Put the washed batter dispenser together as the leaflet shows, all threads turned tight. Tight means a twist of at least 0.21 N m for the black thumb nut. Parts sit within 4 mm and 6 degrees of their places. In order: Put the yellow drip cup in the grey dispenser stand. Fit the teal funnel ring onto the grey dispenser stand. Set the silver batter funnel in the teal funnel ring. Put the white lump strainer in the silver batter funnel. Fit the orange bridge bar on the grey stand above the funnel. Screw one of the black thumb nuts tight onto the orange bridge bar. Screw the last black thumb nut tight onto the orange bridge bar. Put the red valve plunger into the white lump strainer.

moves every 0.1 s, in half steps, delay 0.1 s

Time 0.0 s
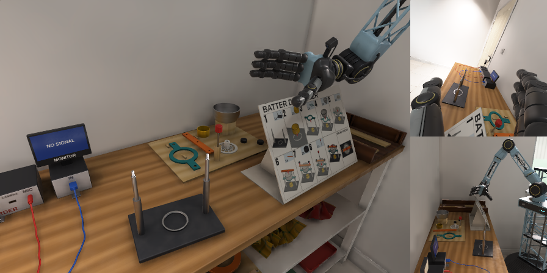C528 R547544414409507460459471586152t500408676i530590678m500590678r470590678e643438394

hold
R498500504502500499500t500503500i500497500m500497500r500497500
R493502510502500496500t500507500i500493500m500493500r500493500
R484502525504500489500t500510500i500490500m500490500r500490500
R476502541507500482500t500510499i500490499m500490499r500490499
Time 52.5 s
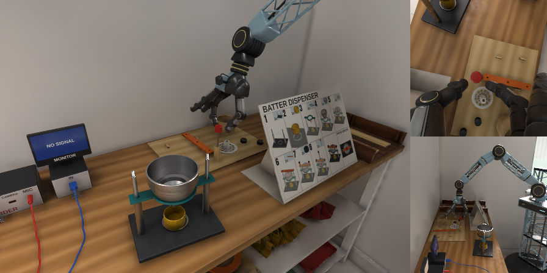C528 R516595453474594478428496569032t500467675i530620661m500522676r470622659e602456407

R530540570506484495500t500502501e502552536
R527534560506488498500i500505496
R520526543506492498500
R513516528503494498500t500501500
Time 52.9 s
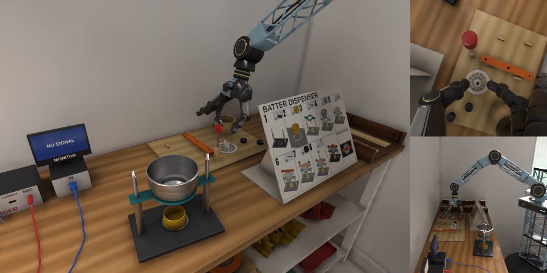C528 R522603466478595479421496562036t500469676i530623658m500528678r470625657e602466414

R504506515
R502502506
hold
hold
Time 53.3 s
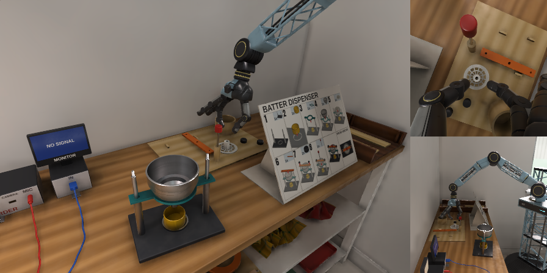C528 R523603468479595479421496561036t500469676i530625657m500528678r470625657e602468414

hold
R499506498
R500516497
R500530497
R500540497
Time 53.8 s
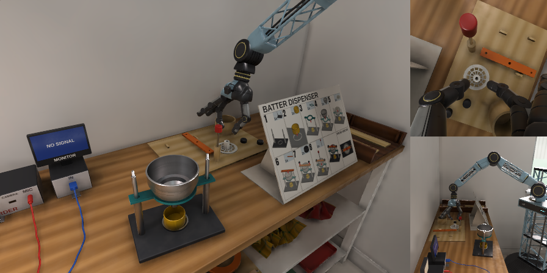C528 R523605467479595479421496561036t500469676i530625657m500528678r470625657e602468415

R498542497
R498540497
R499534498503500500500
R499528498
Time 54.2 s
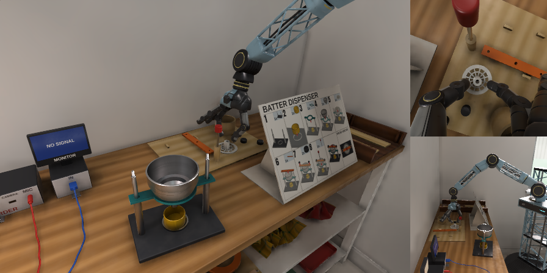C528 R522615467479596479420496561036t500469676i530625657m500528678r470625657e600474417

R500522497
R500516497
R499508498
hold
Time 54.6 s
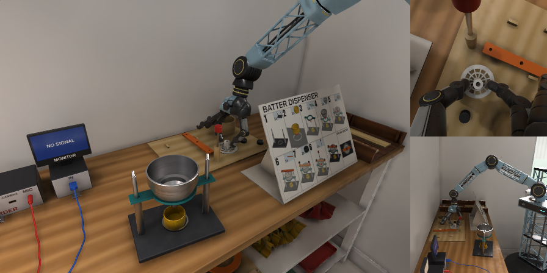C528 R522619466479596480420495560036t500469676i530625657m500528678r470625657e599476418

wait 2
Rt500504500m500497500
Rt500505500m500496500
Rt500505500m500496500
Rt500505500m500496500
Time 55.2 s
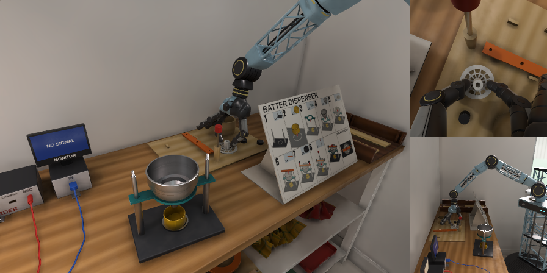C528 R522619466479596480420495560030t500472676i530625657m500525678r470625657e599476418

Rt500505500m500496500
Rt500505500m500496500
Rt500505500m500496500
Rt500505500m500496500
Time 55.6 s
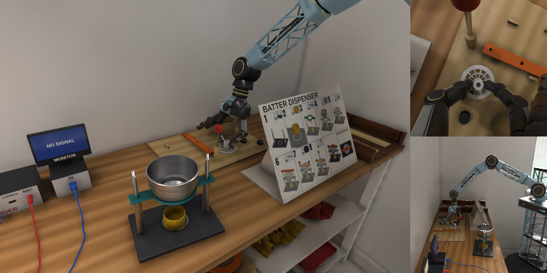C528 R522619466479596480420495560020t500478676i530625657m500521678r470625657e599476418

Rt500501500m500499500
Rt500504498i500498502m500493497r500498502
Rt500508497i500494505m500486495r500493506
Rt500511495i500493506m500483493
